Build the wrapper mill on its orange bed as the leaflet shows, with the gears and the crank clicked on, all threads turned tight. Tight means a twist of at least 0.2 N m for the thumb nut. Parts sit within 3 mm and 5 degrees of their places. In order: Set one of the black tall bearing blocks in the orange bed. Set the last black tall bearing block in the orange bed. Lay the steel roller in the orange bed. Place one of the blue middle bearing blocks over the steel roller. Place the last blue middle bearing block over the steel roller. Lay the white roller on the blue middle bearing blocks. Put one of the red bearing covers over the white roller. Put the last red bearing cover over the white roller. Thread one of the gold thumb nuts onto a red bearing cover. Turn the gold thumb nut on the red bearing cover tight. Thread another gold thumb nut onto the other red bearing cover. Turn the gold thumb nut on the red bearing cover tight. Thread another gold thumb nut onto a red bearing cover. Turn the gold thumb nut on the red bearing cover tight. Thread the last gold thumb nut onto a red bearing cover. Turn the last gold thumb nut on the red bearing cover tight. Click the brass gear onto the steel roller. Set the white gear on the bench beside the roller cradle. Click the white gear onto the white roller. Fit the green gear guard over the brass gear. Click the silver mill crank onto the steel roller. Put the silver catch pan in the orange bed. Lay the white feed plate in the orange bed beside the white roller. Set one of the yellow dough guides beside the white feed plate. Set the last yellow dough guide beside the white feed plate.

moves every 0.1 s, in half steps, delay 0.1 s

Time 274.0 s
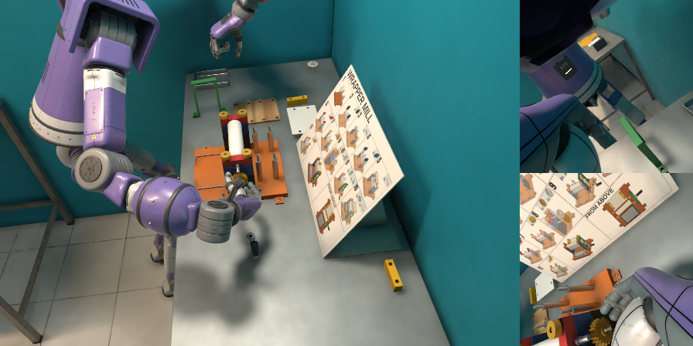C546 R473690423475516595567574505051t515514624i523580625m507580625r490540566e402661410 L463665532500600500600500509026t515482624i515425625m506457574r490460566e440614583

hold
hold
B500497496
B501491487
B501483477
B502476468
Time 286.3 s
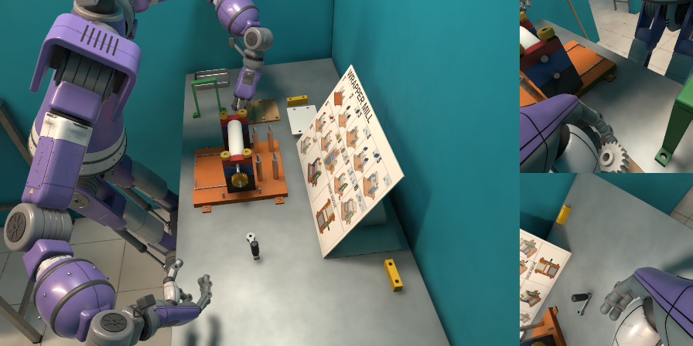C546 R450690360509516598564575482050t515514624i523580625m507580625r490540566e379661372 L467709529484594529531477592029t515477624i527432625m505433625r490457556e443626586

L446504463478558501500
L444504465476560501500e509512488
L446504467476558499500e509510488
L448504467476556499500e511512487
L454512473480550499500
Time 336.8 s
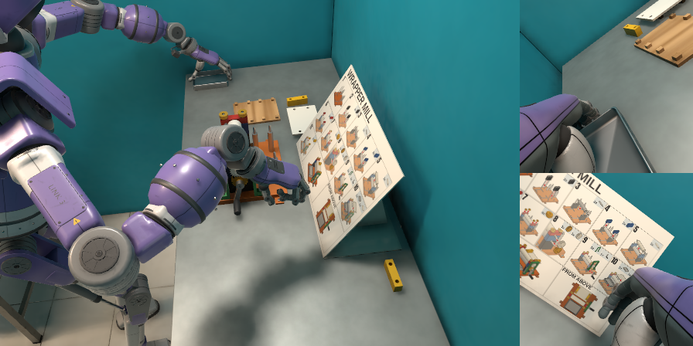C546 R499680399501600500600499508036t515521624i524572625m506573625r490540566e428642338 L440720585499600500400499491096t515535607i521385618m504388622r487388619e359636556

L500498500t500502499i500497498m500498499r500498499
Lt500501499i500497497m500497498r500497499
L500496500i500492494m500492495r500493495
L500488500i500489492m500486490r500491493
L500476500i500491493m500486489r500488491
L499460502i500495496r500490492
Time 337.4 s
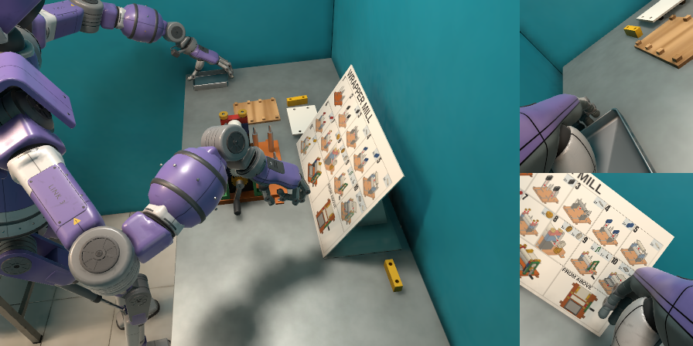C546 R499680399501600500600499508036t515521624i524572625m506573625r490540566e428642338 L440719585500600500400500491096t515537606i521376612m504379616r487381614e358635556

L499448502t500499500i500498498r500492493e484464511
L496452500499500497500e480464511
L490466498i500499499e479474508
L492484499e485488504
Le496496500
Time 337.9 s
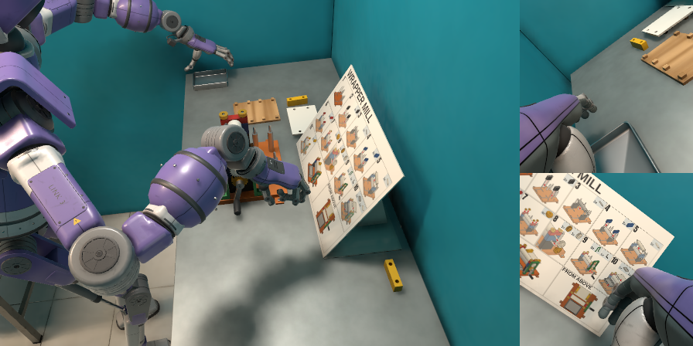C546 R499680399500600500600500508036t515521624i524572625m506573625r490540566e428642338 L439709585501600500400501491096t515536606i521371607m504370609r487369604e354628559

R500502500
hold
L498504499
L500514500500498500500
L500528500
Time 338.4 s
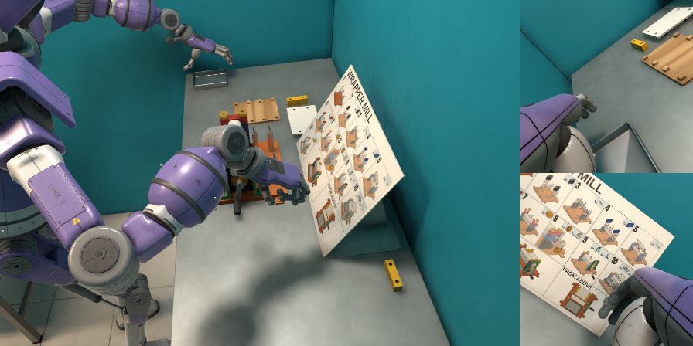C546 R499680399501600500600499508036t515521624i524572625m506573625r490540566e428642338 L438708585501600500400501491096t515536606i521370607m504370609r487369604e353628559

L501540498501498503500
L501544498
L500538500
L500532500
L499522502
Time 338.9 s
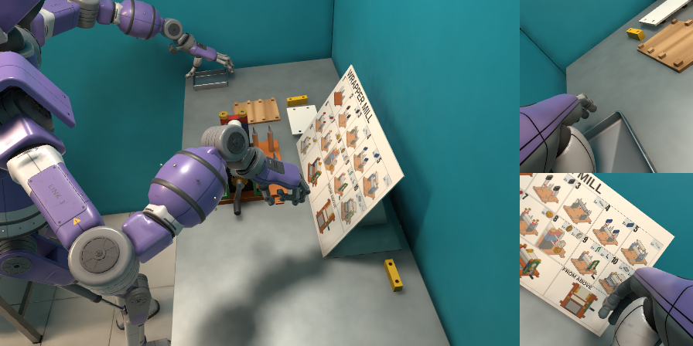C546 R499680399500600500600500508036t515521624i524572625m506573625r490540566e428642338 L439717585499600500401499489096t515536606i521370607m504370609r487369604e356633557

L500516500
hold
hold
hold
Lt500498503i500503503m500503503r500503503
Lt500496506i500505505m500505505r500505505
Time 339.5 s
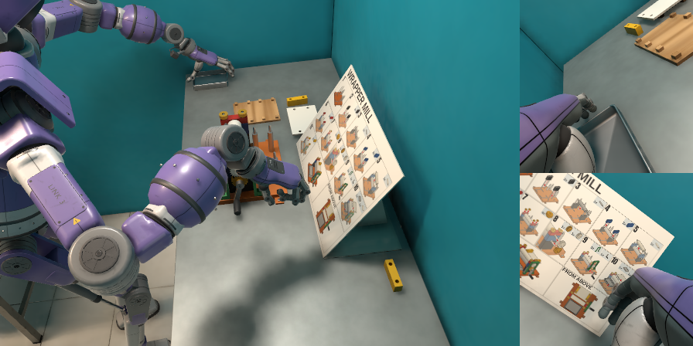C546 R499680399501600500600499508036t515521624i524572625m506573625r490540566e428642338 L439720585500600500401500489096t515536606i521370607m504370609r487369604e357635556

Lm500505504
Lt500498501i500505504m500506504r500505504
Lt500502496i500506504m500506504r500505504
Lt500502497i500506504m500505504r500505504
Li500505504m500505504r500505504
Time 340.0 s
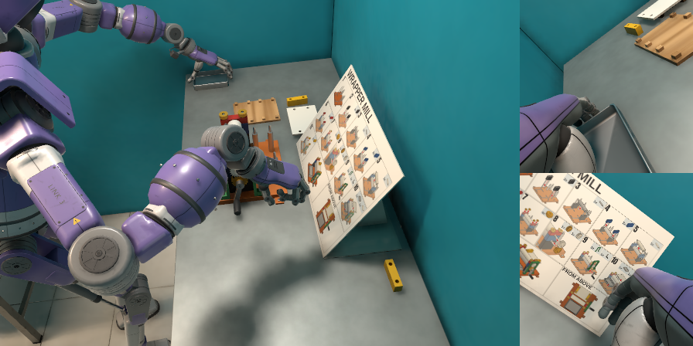C546 R499680399501600500600499508036t515521624i524572625m506573625r490540566e428642338 L438720585500600500401500489096t515533609i521378613m504378615r487377611e357635556

Lt500501499i500499499m500505503r500505504
Lm500505503r500505504
Li500498498m500505503r500506504
Lm500502502r500507504
Lt500494504i500504502m500502500r500501500
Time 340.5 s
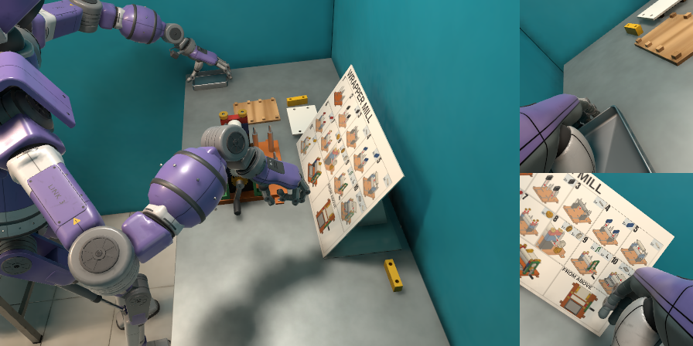C546 R499680399501600500600499508036t515521624i524572625m506573625r490540566e428642338 L439720585500600500401500489096t515536607i521379614m504386621r487385618e357635556

Lt500486509i499509504m500504500
Lt500489508i500507504m500503500
Lt499494503i500503502m500504501r500504501
Li500504502m501508502
Lt497501499i500507503m501510503r501507503
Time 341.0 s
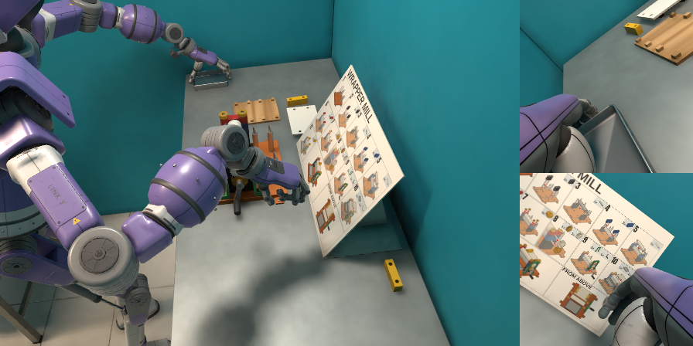C546 R499680399501600500600499508036t515521624i524572625m506573625r490540566e428642338 L438720585499600500401499489096t517525615i521381615m503383620r487383616e357635556

Li500508504r501508503
hold
Li500509504m501511503r501509503
hold
Lt497499500i500510504m501512503r501510503
hold
Lt496497501i500511505m501513503
hold
Li500512505m501514503r501510504
L500500500t496495502i500513505r501511504
L498484499
L494464493503504499500t495494502i500514505m501515503r501513504
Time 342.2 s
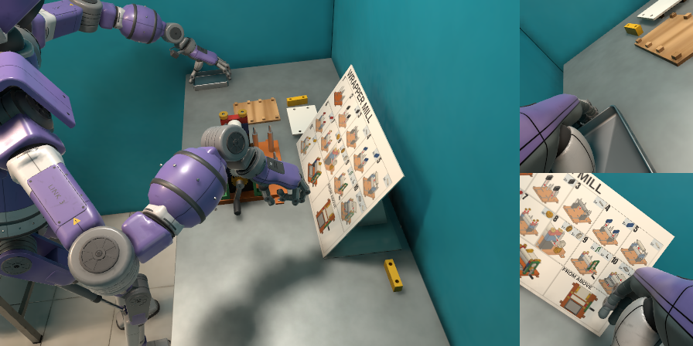C546 R499680399501600500600499508036t515521624i524572625m506573625r490540566e428642338 L439720585499600500401499489096t517527614i521383617m504385621r487385617e357635556

L483448478506516496500
L467442460511530496500
L450446439512544497500t494494502i500515505m501516503r501514504
L443450425515554496500e420462509
L445458415514556497500
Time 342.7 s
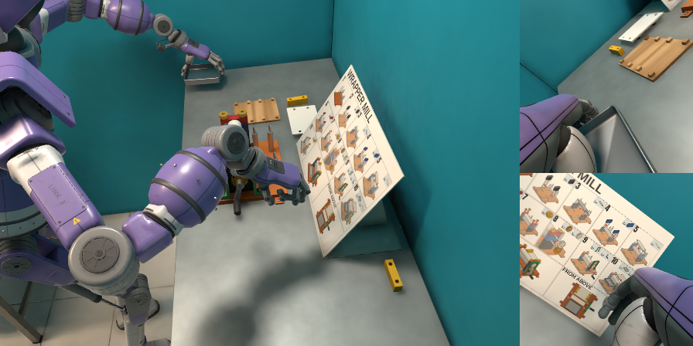C546 R499680399501600500600499508036t515521624i524572625m506573625r490540566e428642338 L431707576503600508401502513096t519525615i521383617m504385621r487385617e340625560

L453462406514556497500t492494502i501515505
L469470400511552500500
L482474394509550504500
L495480389507546505500
L504486384504544506500t492493502r501515505
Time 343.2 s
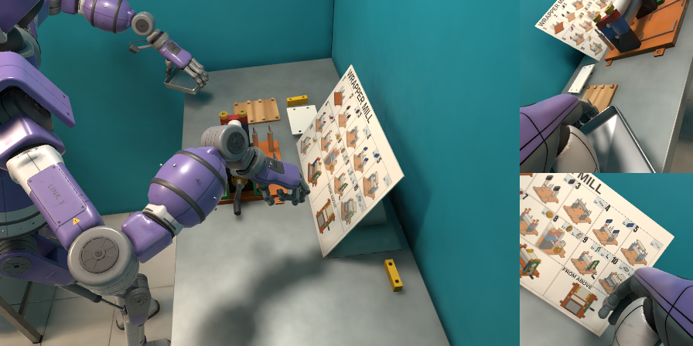C546 R499680399501600500600499508036t515521624i524572625m506573625r490540566e428642338 L422699553509598516416499554096t519525616i521383617m504384621r488385617e332621560

L509488378504544506500e544498504
L512490377503542508500
L513490379503542508500
L512490381503542508500
L509488382502540505500e582502492
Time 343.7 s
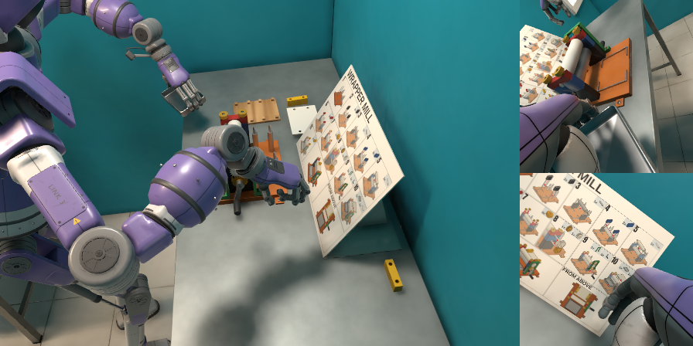C546 R499680399501600500600499508036t515521624i524572625m506573625r490540566e428642338 L424696523510598517443492582096t518525616i521383617m504384621r488385617e343621561

L510488380502540505500e591498487
L511490378504542506500
L512490381504542506500
L514490382501540507500
L518494388499536506500e608504446
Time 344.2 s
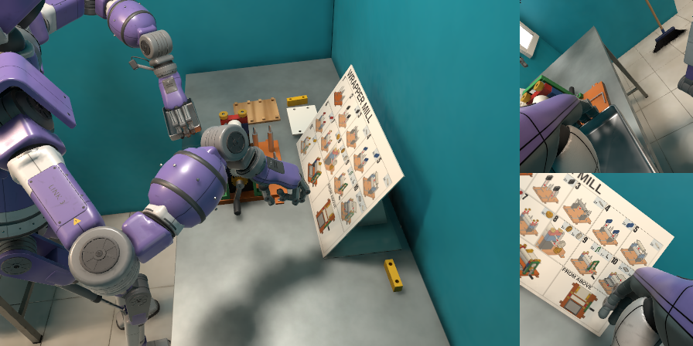C546 R499680399501600500600499508036t515521624i524572625m506573625r490540566e428642338 L427694491510598517478486596096t518525616i521383617m504384621r488385617e368622556

L534506397494524508500
L550520415487512510500t492493502m502517504
L563536434482500512500
L567548450481492509500
L559556469486492507500
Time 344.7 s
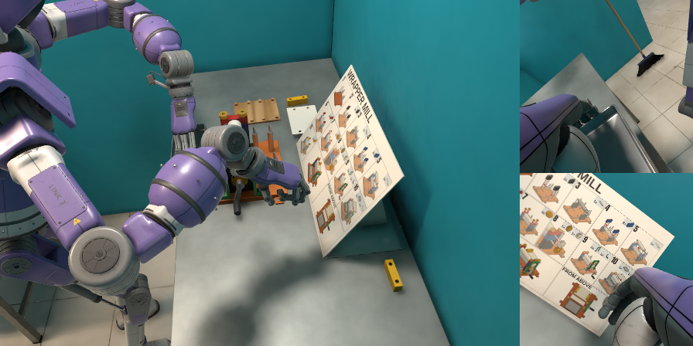C546 R499680399501600500600500508036t515521624i524572625m506573625r490540566e428642338 L437697466504600508497492600096t518525616i522383617m505384621r488385617e391628541

L543558486492494503500e519542465
L529554497e511532474
L523552503e507530479
L514532504e503520488
Le500506496
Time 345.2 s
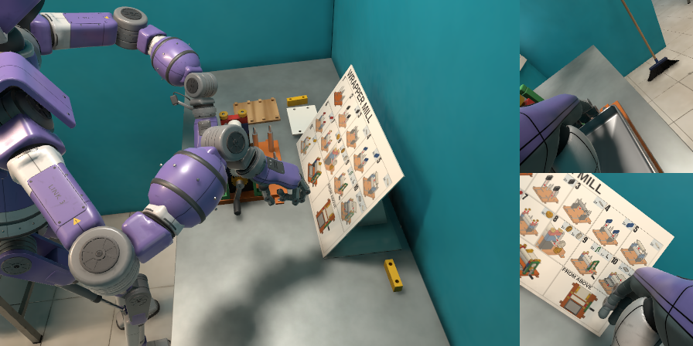C546 R499680399500600500600500508036t515521624i524572625m506573625r490540566e428642338 L448712462500600501492499600096t518525616i522384617m505384621r488385617e397641531

hold
hold
L498502499
hold
L503498499497502497500i501516506r501514505
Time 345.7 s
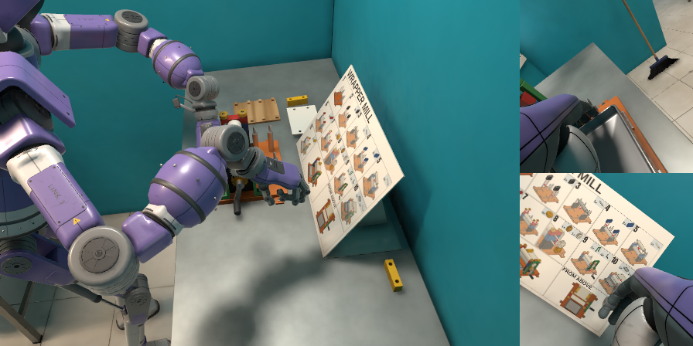C546 R499680399500600500600500508036t515521624i524572625m506573625r490540566e428642338 L448713462501600501492499600096t518525616i522384617m505384621r488385617e396640531

L505494498491502490500
L505496498491502485500
L503502499493502486500m500516503r500516505
L500506500496502489500
L499506502
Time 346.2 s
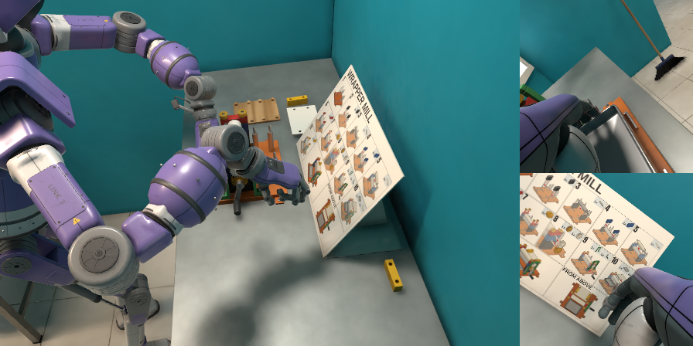C546 R499680399501600500600499508036t515521624i524572625m506573625r490540566e428642338 L449713461510599496494505600096t518525616i522383617m505384621r488385618e393643534

L500502504501500498500
L500502511503498499500
L500504511504498500500
L500506504509500499500
L498506499509500499500
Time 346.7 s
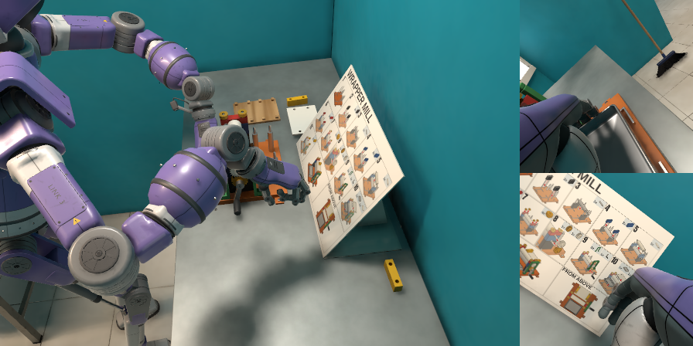C546 R499680399501600500600499508036t515521624i524572625m506573625r490540566e428642338 L449713463511599498494503600096t518525616i522383617m504384621r488385618e393642534

L494504498
L491502496502500501500
L486502496
L491502496498500504500
L494506498497500512500e508502491
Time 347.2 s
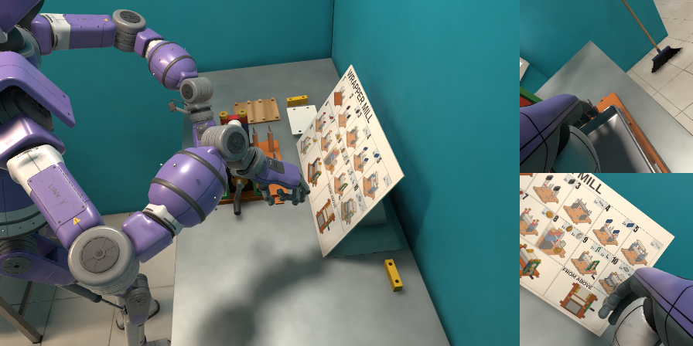C546 R499680399501600500600499508036t515521624i524572625m506573625r490540566e428642338 L448714463511599502493499600096t518525616i522383617m504384621r488385618e394641534

L499510497497500516500
L499510497497502516500
L500508496497502512500
L502506496
L501506498i501517506r502515504
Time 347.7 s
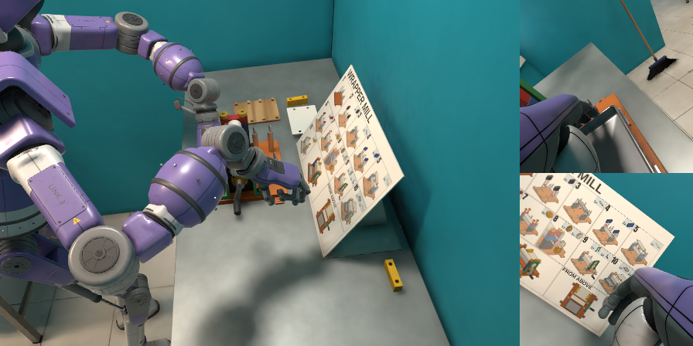C546 R499680399501600500600500508036t515521624i524572625m506573625r490540566e428642338 L448715462500600500494500600096t517525616i521383617m504385621r487385618e396642530

hold
hold
L501504498t497496502i500508504m501508502r500507503
Lt499500500i500500501m499500500r500500501
Lt497501499i500499499m500499499r500499500
L498502499t499501499i500500499m500499499r500499499
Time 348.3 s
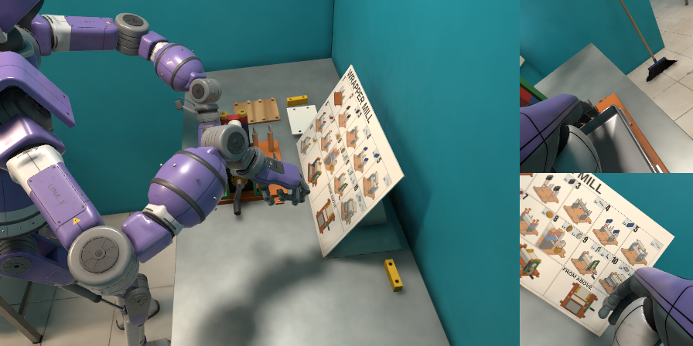C546 R499680399501600500600499508036t515521624i524572625m506573625r490540566e428642338 L448715462500600500494500600096t519526616i522382617m504384621r488384618e397642530

Lt499502498i500500498m500499498r500499498
L499498497t497502498i500498498m500498498r500498498
L501482498t495506494i500492493m500490491r500493494
L500462500t497505494i499492494m500492493r500491492
L499438513t499502498i499496498m500495496r500494494
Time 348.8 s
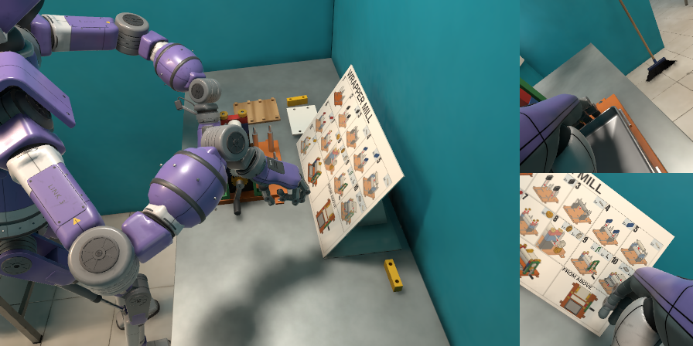C546 R499680399501600500600499508036t515521624i524572625m506573625r490540566e428642338 L448714462500600500494500600096t516531612i522378613m504379617r488380614e397642530

L495422531t500499501i500501502r500498498e489450536
L493414558500498500500t500498502m500501500
L487424581i500502501
L484428593
L484430598
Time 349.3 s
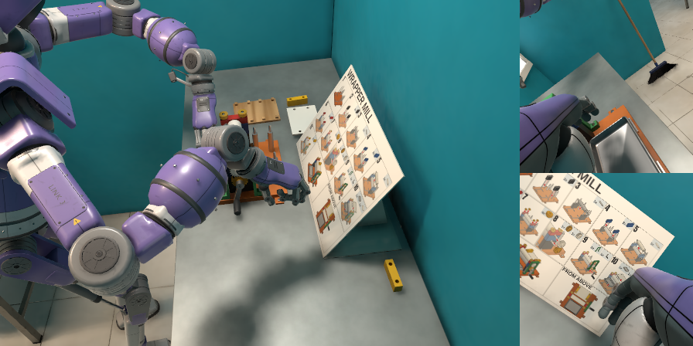C546 R499680399501600500600499508036t515521624i524572625m506573625r490540566e428642338 L447695473500600500493500600096t515532611i521375611m504375612r488374609e391631541

L484428598499498502500e446460544
L485430596e449460537
L486430594e452464531
L485434590500500500500e458470526
L489448571
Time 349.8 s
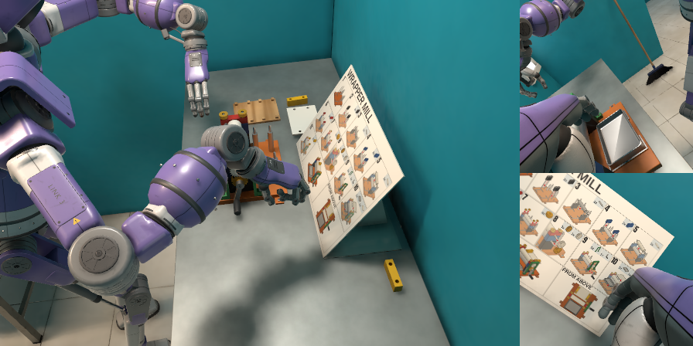C546 R499680399501600500600499508036t515521624i524572625m506573625r490540566e428642338 L442676498500600500492500600096t515532611i521376611m504375612r488374609e377621552

L492460553
L496478529
hold
L500502500
hold
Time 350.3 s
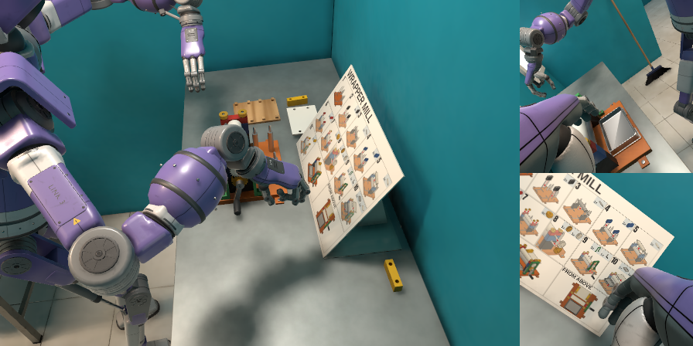C546 R499680399501600500600499508036t515521624i524572625m506573625r490540566e428642338 L441668510500600500492500600096t515532611i521376611m504375612r488374609e372618554

hold
hold
L498502499500498500500
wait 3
B503498496
B510493487
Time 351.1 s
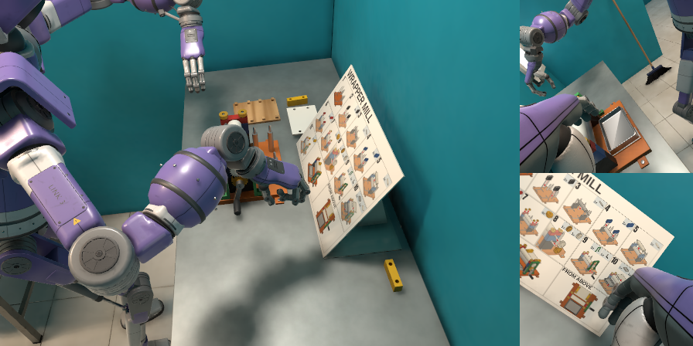C546 R499680399501600500600499508036t515521624i524572625m506573625r490540566e428642338 L440668510500600500491500600096t515532611i521376611m504375612r488374609e372618555

B520485473
L507502499 B530476458
B538469447
B541466442
B543464439
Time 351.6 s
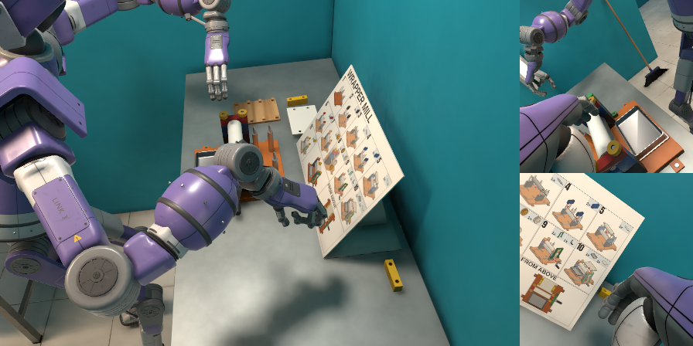C546 R510680375501600500600499495036t515521624i524572625m506573625r490540566e432642321 L467668492500600499504501600096t515532611i521376611m504375612r488374609e410618544

B541466441
B538468445
B531475456
B523481467
B512490482
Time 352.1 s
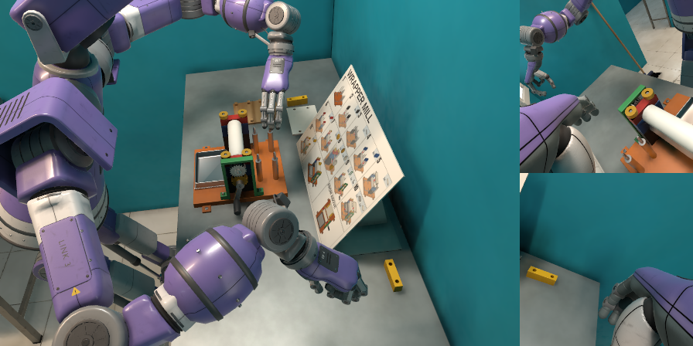C546 R520681340500600500597500477036t515521624i524572625m506573625r490540566e433642304 L498668463500600500522500597096t515532611i521376611m504375612r488374609e446618527

hold
hold
hold
hold
hold
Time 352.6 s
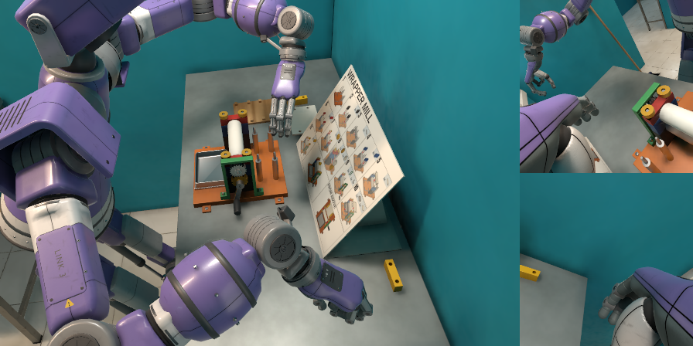C546 R520680334501600500597499474036t515521624i524572625m506573625r490540566e432642301 L502668458500600500525500597096t515532611i521376611m504375612r488374609e453618523

hold
hold
hold
Rt500499501i500502501m500499500
Rt500492501i499510502m499491496
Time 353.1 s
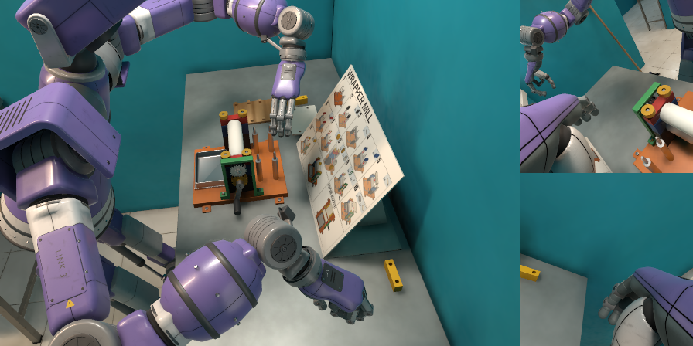C546 R520680334501600500596499474036t515521624i524572625m506573625r490540566e432642301 L502668458500600500525500597096t515532611i521376611m504375612r488374609e453618523

Rt500481501i496522501m498476478
Rt500472499i495528498m499474462
Rt500475498i494522497m503483459
Ri495512497m502494476
Rm500499489
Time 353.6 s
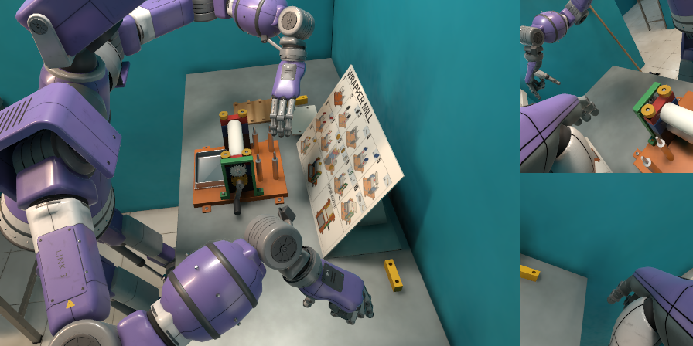C546 R520680334501600500596499474070t515490624i517605624m506543579r490540566e432642301 L502668458500600500525500597096t515532611i521376611m504375612r488374609e453618523

Rm500500495
hold
R502500502500498500500t500502501i500498501 L500498502500498500500t500498502i500501502m500502502r500503502
R509496511496486498500 L503494516500486500500t500495503i500504503m500504504r500505504
R519492521492470494500 L508486535500474498500i500505504m500505504r500505504
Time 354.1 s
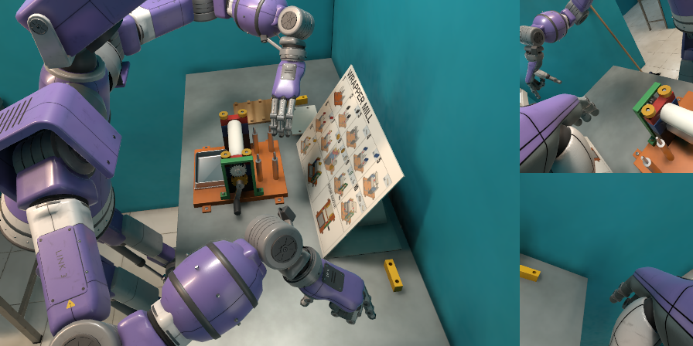C546 R521680334501600500597499475070t515489623i515605624m506543574r490540566e433642301 L502668458500600500524500597096t515531612i521376612m504376613r488376610e453618523

R530488534489456489500 L513480553502458498500t500497502i500506504m500505504r500505504
R536488540487446487500 L516478563502448496500i500504503m500504503
R539488544485440487500 L518484567502444496500t500499501
R539490544485438485500 L518490569502442496500t500498501i500501501
R539490542485438485500 L518500567500442498500t500498502m500501500e450488529
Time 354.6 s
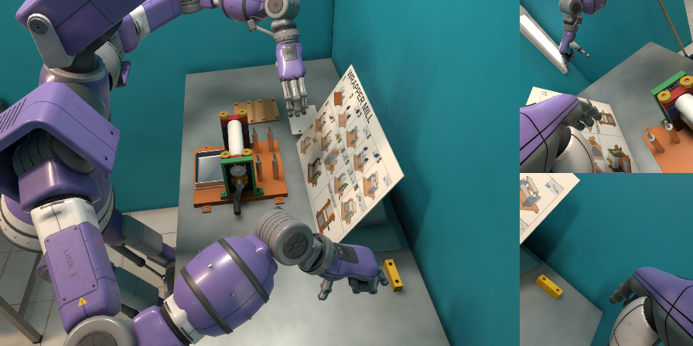C546 R531677344514599490596489525068t515490624i515604624m506543574r490540566e438644304 L507663475502600502477498597096t515526615i521383617m504382619r488382615e439616534

R539492542485438487500 L518506567500442498500t500495502i500504502m500503501
R539494542485440487500 L518516565500442496500t500499501i500501500m500501500
R539498542485440485500 L518524563500442496500i500499500m500499500
R538504540485440485500 L518534561500442498500t500501500i500498499
R538514538485440487500 L518540559500442498500m500499500
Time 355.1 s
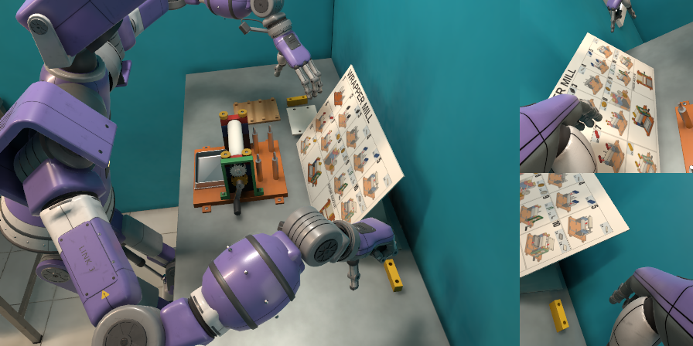C546 R541676354530595489570485569068t515490624i515604624m506543574r490540566e445645308 L511667490503600503435500576096t515523617i521383618m504383619r488382615e430615538

R538528538485442487500 L518546559498442496500
R538542538485442487500 L518550559498442496500
R536556536487444487500 L519554557498444496500
R536570534487446487500 L521554555498444498500
R536584534485446487500 L519562551498446498500e508512496
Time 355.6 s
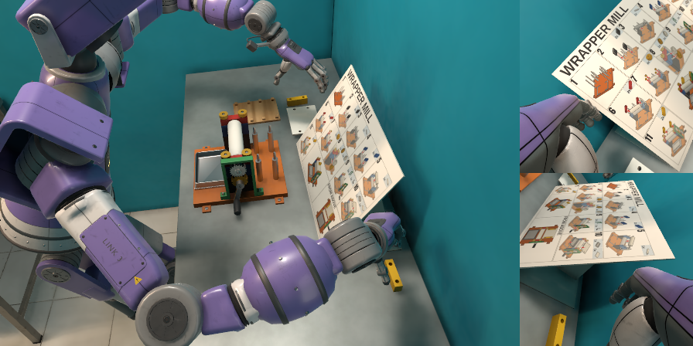C546 R552688366545589498521492598068t515490624i515604624m506543574r490540566e458651322 L517681507504600504404502528096t515523617i521383617m504382619r488382615e424619540

R534590532487450487500 L518570541498452498500e516514493
R526582528489460489500 L514580531496458500500
R519562517490472493500 L511582519494466502500
R509538509494484496500 L507576510496476502500
L506558502496486502500
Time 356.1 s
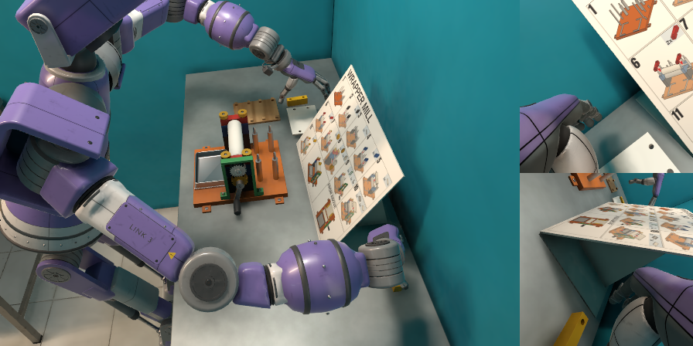C546 R558706372551586506489500599068t515490624i515604624m506543574r490540566e468653338 L520701514502600501400502495096t515523617i521383617m504382619r488382615e430625538

L502534500498492500500
hold
hold
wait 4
L498498500
hold
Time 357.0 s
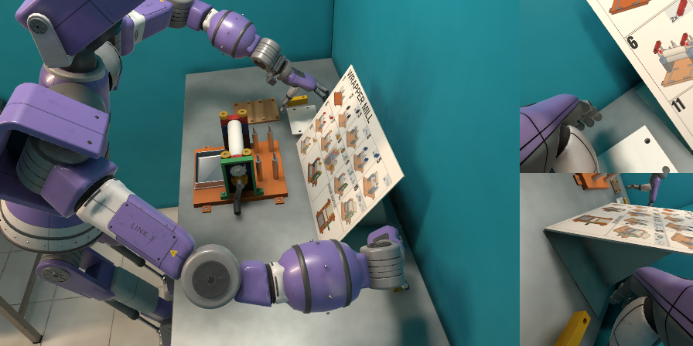C546 R558706372551586506489500599068t515490624i515604624m506543574r490540566e468654337 L520705514502600500400502491096t515523617i521383617m504382619r488382615e431627537

hold
hold
L502516502t500495503i500504503m500506503r500506503
L504534504
L504546502500500502500i500505503m500505503r500505503
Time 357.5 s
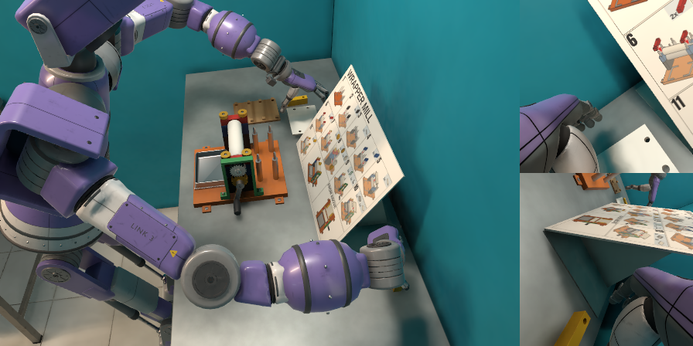C546 R558706372551586506489500599068t515490624i515604624m506543574r490540566e468654337 L520707514502600500400502491096t515521618i521385619m504386621r488385616e431627537

L504548502i500504502m500503502r500503502
L502542502
L500536502t500499500i500501500m500499500
L500524500t500493502i500503501m500501500
L500516500t500498501i500500501m500501500
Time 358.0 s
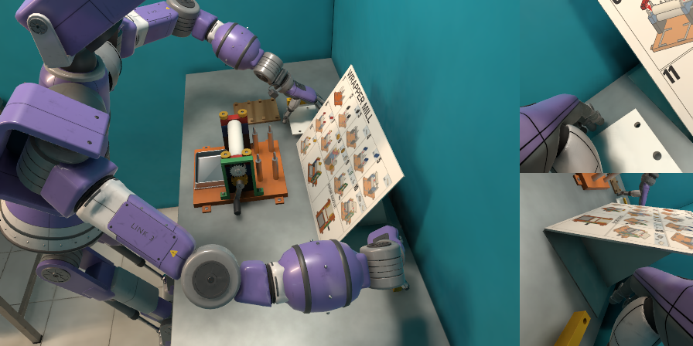C546 R558706372551586506489500599068t515490624i515604624m506543574r490540566e468654337 L521718515501600500400501491096t515517620i521390621m504389623r488389619e434632534

Lt500495502i500502501m500502501
L500502500t500488503i500507502m500505501
Lt500502499i500500499m500499500e504494500
hold
L500500500500502500500t500508498
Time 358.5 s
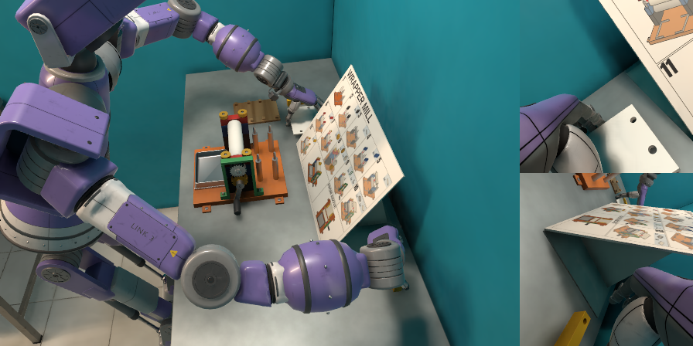C546 R558706372551586506489500599068t515490624i515604624m506543574r490540566e468654337 L521719515501600500400501491096t515513622i521392622m504390623r488389619e435633534

Li500498500
hold
Lt500498501m500503501r500502501
Lt500495502i500506503m500505502r500504502
Lm500505502
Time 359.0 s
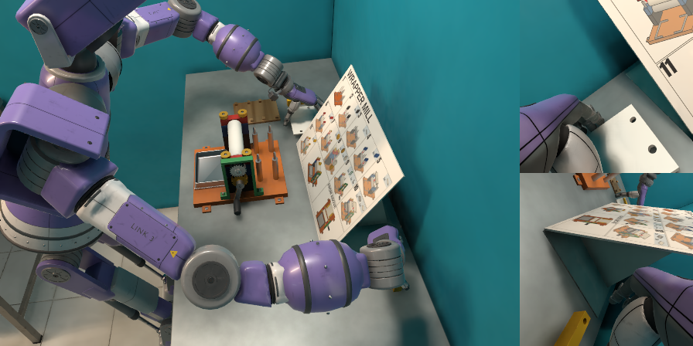C546 R558706372551586506489500599068t515490624i515604624m506543574r490540566e468654337 L521719515501600500400501492096t515514622i521391623m504392624r488391620e435633534

Lt500496502i500506502m500504501r499504502
Li500505501m500505500r499504501
Lt500497501i500503501m500505500r500506500
Lt500501499m500505500
Lm500506500r500505500
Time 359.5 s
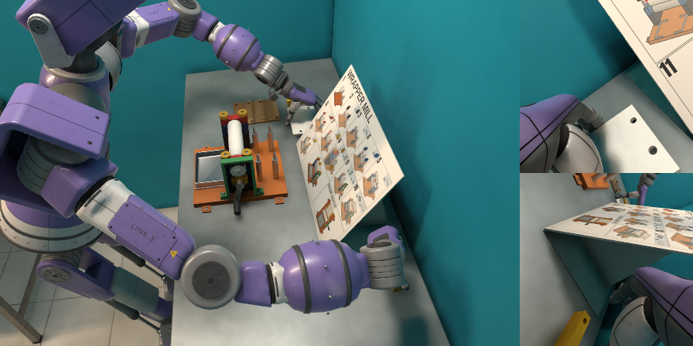C546 R558706372551586506489500599068t515490624i515604624m506543574r490540566e468654337 L521719515501600500400501492096t515511623i521397625m504399625r487398622e435633534

Lt500502499m500505500r500506500
Lt500503499m500505500r500506500
Lt500494502i500504501m500501500r500503500
Lt500484503i500508502m500503500r500503500
Lt500476504i500512502m500504500r500504501
